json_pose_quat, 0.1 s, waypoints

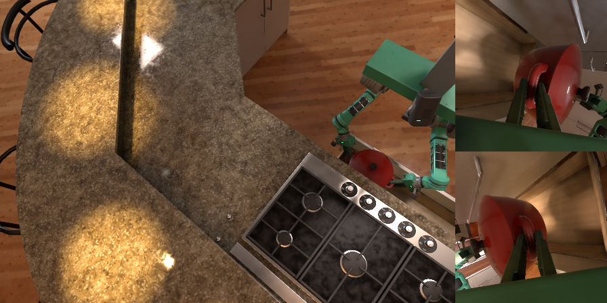R 278 -110 613, 34 63 -69, -1 -74 -68, 17. L 279 166 617, 34 -64 -69, 0 -74 68, 17. Base. Camera 1086 -89 2470, -19 -32 -93, -64 76 -13
{"right": {"position": [0.278, -0.110, 0.613], "rotation": [0.356, -0.918, 0.066, -0.162], "gripper": 0.017}, "left": {"position": [0.279, 0.166, 0.617], "rotation": [0.359, 0.917, 0.062, 0.163], "gripper": 0.017}, "base": [0.000, 0.000, 0.000]}

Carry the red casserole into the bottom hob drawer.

{"right": {"position": [0.281, -0.089, 0.570], "rotation": [0.363, -0.916, 0.056, -0.161], "gripper": 0.000}, "left": {"position": [0.282, 0.185, 0.571], "rotation": [0.361, 0.917, 0.060, 0.162], "gripper": 0.000}}
